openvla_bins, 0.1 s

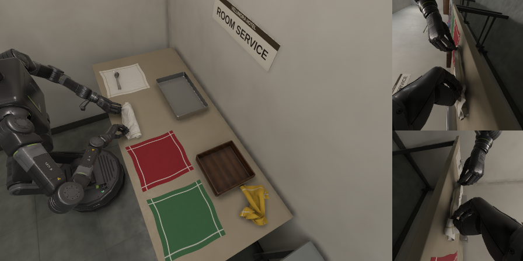R -430 18 1206, 60 14 79, -25 -90 36, 0, tips 18 49 121, 25 58 126, 4 52 123, -13 50 122, -28 52 109. L -509 -132 1305, 60 14 78, -59 -59 56, 0, tips 14 -48 121, 21 -56 125, 4 -56 124, -12 -51 121, -28 -54 109. Base. Camera 1875, 8 -56 -82

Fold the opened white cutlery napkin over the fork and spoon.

127 130 130 129 129 127 0 128 128 128 128 128 128 128 128 128 128 128 128 128 128 128 128 130 130 129 129 127 0 128 128 128 128 128 128 128 128 128 128 128 128 128 128 128 128 128 128
